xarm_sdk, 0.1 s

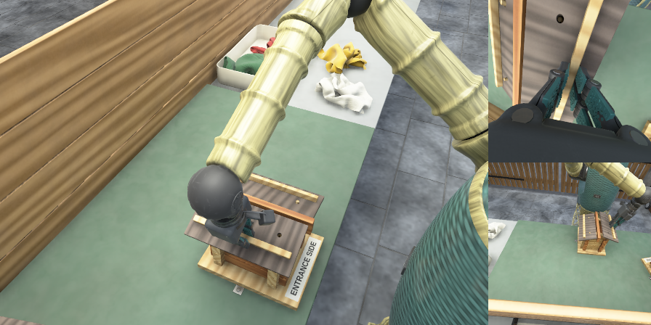R 509 143 221, 6 -33 -94, -18 93 -33, 14. Base. Camera 231 499 880, 42 -57 -70, -81 -59 -1
arm.set_servo_cartesian([509.1, 143.2, 220.6, -160.5, -0.3, -169.4])
arm.set_gripper_position(103)
base.move(0.0, 0.0, 0.0)

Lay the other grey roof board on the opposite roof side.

arm.set_servo_cartesian([509.2, 139.8, 217.3, -160.3, -0.4, -169.4])
arm.set_gripper_position(0)
base.move(0.2, 0.0, 0.0)
